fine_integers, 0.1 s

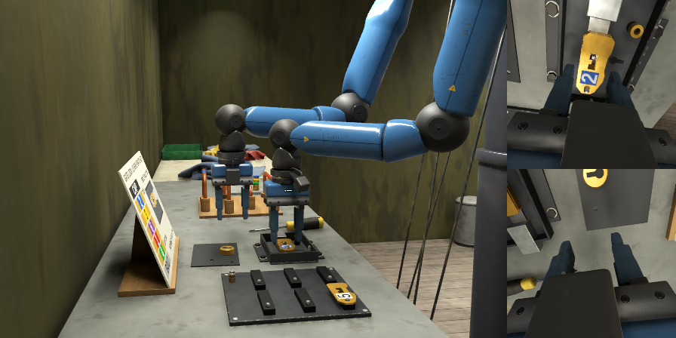R 526 -107 77, 0 0 -100, 100 -1 0, 50. L 415 -9 45, 0 0 -100, -100 0 0, 44. Base. Camera 625 1065 356, -13 -98 -14, -99 13 -1
52629,-10652,7701,22338,22023,-9,4988,41453,-868,4508,-22191,22212,-38,4412,0,0,0

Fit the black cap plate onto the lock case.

52635,-10556,7669,22435,21926,-11,4988,42515,467,6479,-23596,20713,-33,4012,1,12,2
